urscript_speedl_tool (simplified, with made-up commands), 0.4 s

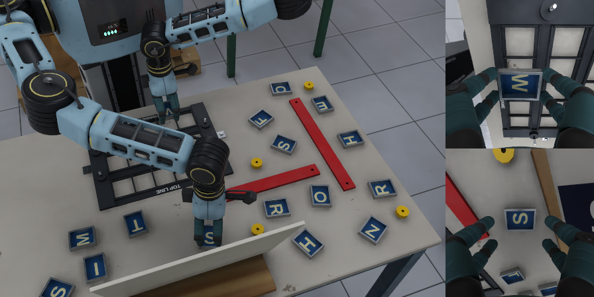R -27 834 464, 0 100 0, -6 0 -100, 65, tips 19 -41 131, 19 41 131, -19 41 131, -19 -41 131. L -150 834 805, 0 100 0, 32 0 -95, 55, tips 19 35 131, 19 -35 131, -19 -36 131, -19 35 131. Base. Camera 900, 0 78 63, 100 0 0

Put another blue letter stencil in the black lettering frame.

right: speedl(in_tool([-0.005, 0.001, 0.067, 0.00, 0.00, 0.00]), a=5)
right: rq_move(105)
right: set_thumb([0.000, 0.000, 0.000])
right: set_index([0.000, 0.000, 0.000])
right: set_middle([0.000, 0.000, 0.000])
right: set_ring([0.000, 0.000, 0.000])
left: speedl(in_tool([-0.003, -0.002, 0.066, 0.01, 0.00, -0.02]), a=5)
left: rq_move(164)
left: set_thumb([0.000, 0.000, 0.000])
left: set_index([0.000, 0.000, 0.000])
left: set_middle([0.000, 0.000, 0.000])
left: set_ring([0.000, 0.000, 0.000])
set_base([0.000, 0.000, 0.000])
